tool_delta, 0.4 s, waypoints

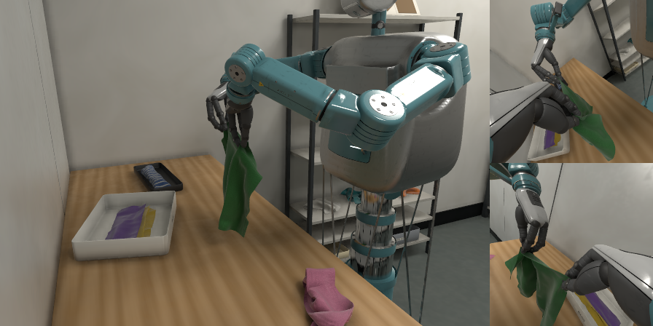R -62 205 1054, 14 92 -37, -77 -14 -63, 0, tips 15 41 125, 22 50 126, 4 48 125. L -7 218 917, 9 99 7, 39 2 -92, 0, tips 14 -43 123, 24 -53 125, 5 -55 125. Base. Camera 532, -1 29 96, 100 2 0

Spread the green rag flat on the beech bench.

R513494494503492495500t503528488i497481491m501493496 L505500515504520482500t504478490i496515493m500509496 B500500500
